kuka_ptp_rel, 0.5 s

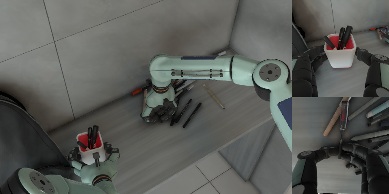R joints 21 72 46 67 135 -85 -26, 728 -182 2, -1 2 -100, -6 -100 -2, 4, tips 0 -14 158, 15 13 159, -15 11 159. L joints 11 54 11 126 16 -73 78, 692 121 72, 89 -22 -41, -24 -97 0, 77, tips 0 51 176, 15 -49 178, -15 -49 178. Torso joints 469. Camera 61 307 1105, 54 -35 -76, -54 -84 0

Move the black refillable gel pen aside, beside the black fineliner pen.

R: PTP_REL {A1 -0.30, A2 -1.39, A3 0.24, A4 0.36, A5 1.42, A6 -1.08, A7 0.34}
R: GRIP(0.0)
L: GRIP(62.7)
